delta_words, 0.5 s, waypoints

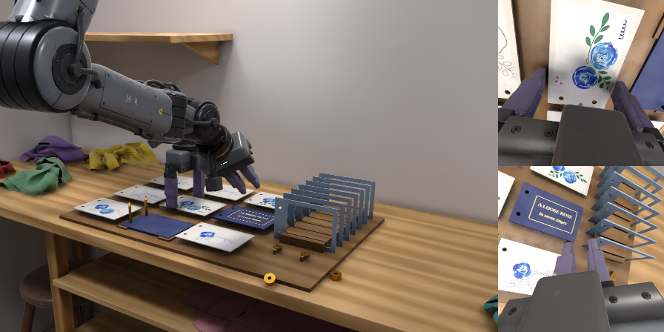R -2 316 1010, 44 72 54, 89 -44 -13, 20. L -156 417 1213, -3 100 -4, -53 -5 -84, 94. Base. Camera 452, 0 27 96, 100 0 0

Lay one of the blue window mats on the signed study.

R right 31 down 15 near 16 tipaway 2 ccw 10 tipright 23 L left 2 down 7 near 3 tipaway 2 tipright 2 close 9 B500500500
